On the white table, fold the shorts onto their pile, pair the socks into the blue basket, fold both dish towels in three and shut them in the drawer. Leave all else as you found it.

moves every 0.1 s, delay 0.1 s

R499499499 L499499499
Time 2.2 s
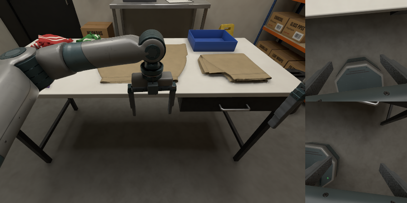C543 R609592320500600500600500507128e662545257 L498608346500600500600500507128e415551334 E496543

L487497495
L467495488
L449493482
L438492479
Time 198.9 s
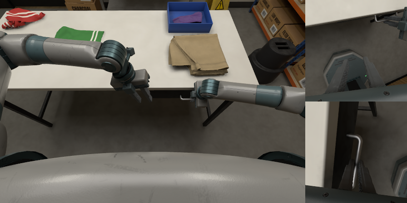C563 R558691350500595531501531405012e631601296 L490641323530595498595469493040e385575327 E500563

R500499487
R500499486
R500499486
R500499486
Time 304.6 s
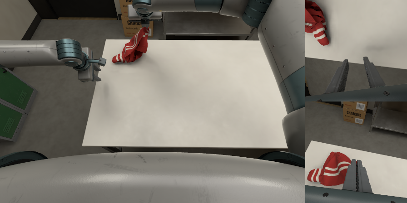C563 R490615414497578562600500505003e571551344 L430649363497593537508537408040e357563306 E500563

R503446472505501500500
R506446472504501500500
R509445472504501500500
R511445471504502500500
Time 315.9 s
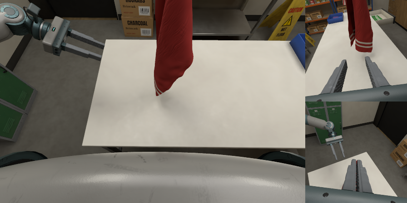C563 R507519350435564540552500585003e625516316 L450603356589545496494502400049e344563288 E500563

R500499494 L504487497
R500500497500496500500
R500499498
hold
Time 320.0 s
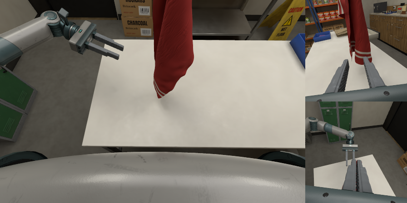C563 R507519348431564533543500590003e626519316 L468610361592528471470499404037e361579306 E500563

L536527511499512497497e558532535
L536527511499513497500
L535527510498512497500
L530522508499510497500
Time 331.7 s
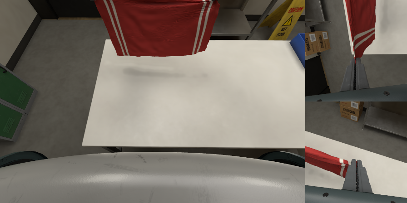C563 R555575395491582557599500517003e633537314 L444575395500591542499542409002e374519319 E500563

hold
hold
hold
hold
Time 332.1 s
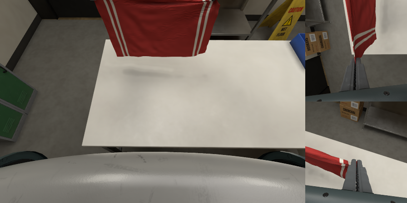C563 R555575395491582557599500517003e633537314 L444575395500591542499542409002e374519319 E500563

hold
hold
hold
hold
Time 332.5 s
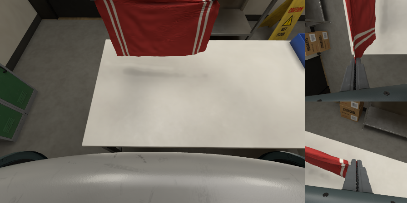C563 R555574395491582557599500517003e633537314 L444575395500591542499542409002e374519319 E500563

hold
hold
hold
hold
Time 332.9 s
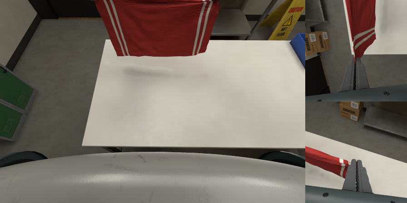C563 R555574395491582557599500517003e633537314 L444575395500591542499542409002e374519319 E500563

hold
R500502502500504502500 L500501502501500500500
R500505506499508504500 L500504506502500500500
R500509511499513506500 L500509511503500500500
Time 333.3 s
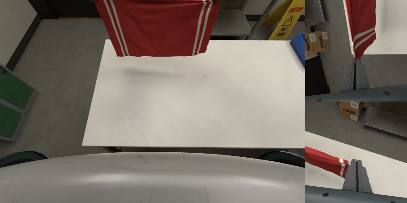C563 R555575395491582557599500516003e633537314 L444575395500591542499542409002e374519319 E500563

R500511515498517508500 L499512515504500500500e504506505
R500513517498520509500 L500513517504500500500
R500513517498521510500 L500513517505500500500
R499513517498521510500 L500513517505500500500
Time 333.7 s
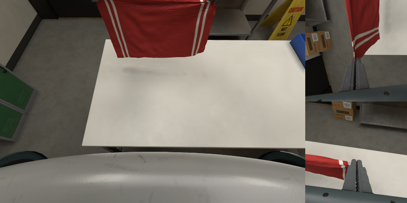C563 R555578399494582556600508499003e630540317 L444579400500589545499545411002e375521320 E500563

R500513517498521510500 L500513517505500500500
R499514517498521510500 L500513517504500500500
R500514517498521510500 L500514518504500499500
R499515517498521510500 L500514517505500500500
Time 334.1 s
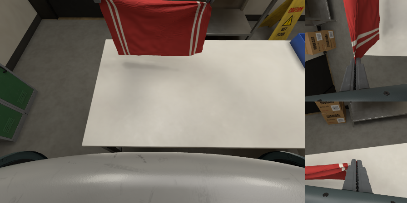C563 R555582405497583555596518478003e626543321 L444583405500587549499549413002e376524322 E500563

R500516516498521511500 L501516516
R500517513500521511500 L501516513504500500500
R500518510501520512500 L501518511
R500520504502520512500 L500519504503500500500
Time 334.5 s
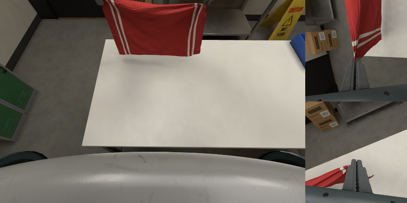C563 R555587410500585553585528456003e622546324 L444588411500585552499552415002e377527324 E500563

R500520497502520513500 L500520497
R499520486501519513500 L500520486
R500519477501518512500 L499520477e491508495
R500518469500517511500 L499518469
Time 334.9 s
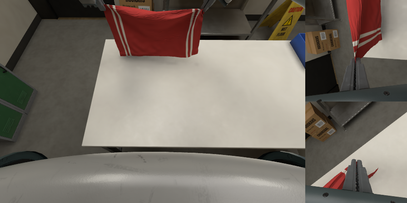C563 R555595411501584555566541437003e622552324 L444595412500584554499554416002e376532324 E500563

R500517464500516510500 L500518463
R500516461500514510500 L500516461
R500516460499513509500 L500516460499500500500
R500515460499512508500e512511488 L500515460
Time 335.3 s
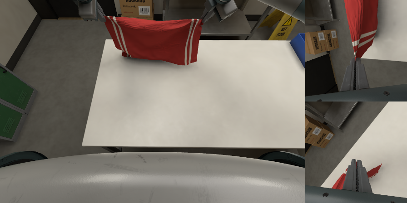C563 R555601401501584555548548426003e626558320 L444601402500584555499555416002e372534321 E500563

R500515459499512508500e510509489 L500515459
R499515459499512507500 L499515459498500500500
R499516459499512507500 L500515459
R499518460498510506500 L500517461498500500500e492507494
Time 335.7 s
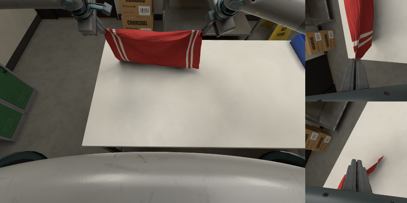C563 R555606388500584554532551420003e631561315 L444607389500584554499554416002e367536318 E500563

R500520462497507505500 L500521462497500500500
R500524464496505503500 L500524464497500500500
R500526465496503502500 L500526464496500500500
R500527465496502501500 L500527465497500500500
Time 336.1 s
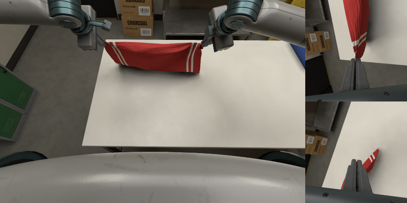C563 R555613376500585552521551417003e634566312 L444613377500586552499552414002e365539316 E500563

R500527465496502501500 L499527465496500500500
R500526465496502501500 L500527466
R499527465496503501500 L500527465496500500500
R499527465496502501500 L500527465496500500500e498514500
